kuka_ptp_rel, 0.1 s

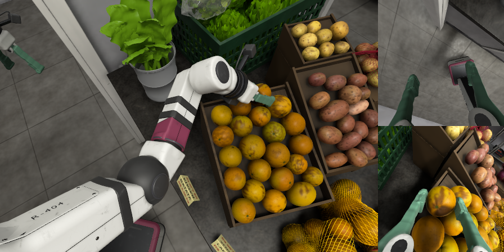R joints 36 27 55 -11 -65 -139, 583 -519 994, 40 -58 -71, -67 -71 20, 58. L joints 52 6 63 11 -112 13, 562 213 1010, 0 0 -100, 0 -100 0, 100. Torso joints 870. Camera 214 -438 1477, 44 16 -89, 21 -97 -7

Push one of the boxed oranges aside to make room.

R: GRIP(68.6)
